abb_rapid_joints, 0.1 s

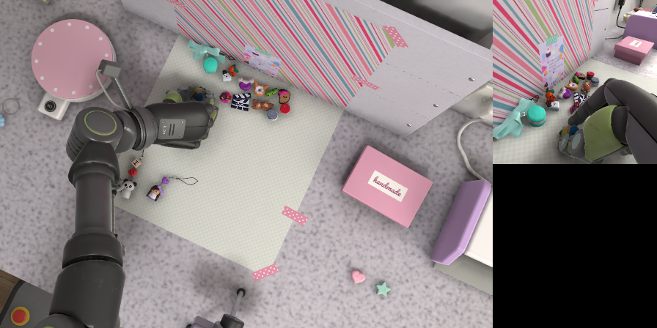R joints 88 7 48 50 61 61 -22, 685 -113 776, 56 11 -82, 19 -98 0, 8, tips 17 31 114, 19 62 112, 6 50 70, -12 46 63, -26 44 58. Torso joints 722. Camera 543 -262 1673, 8 4 -100, 42 -91 0
MoveAbsJ [88.4,6.5,48.2,50.0,61.0,60.7,-21.9], vmax, fine, tool0;
g_MoveTo 8.5;
Set_thumb [17.2,31.5,113.5];
Set_index [19.2,62.4,112.0];
Set_middle [6.3,49.9,70.4];
Set_ring [-12.0,46.1,63.3];
Set_little [-25.9,43.8,58.0];
Set_torso [721.8];

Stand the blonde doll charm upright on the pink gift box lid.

MoveAbsJ [88.0,6.3,48.1,49.4,61.1,60.8,-22.1], vmax, fine, tool0;
g_MoveTo 0.0;
Set_thumb [16.2,35.5,112.5];
Set_index [20.0,59.4,111.4];
Set_middle [6.3,49.9,67.4];
Set_ring [-12.0,46.1,61.7];
Set_little [-25.8,43.8,56.4];
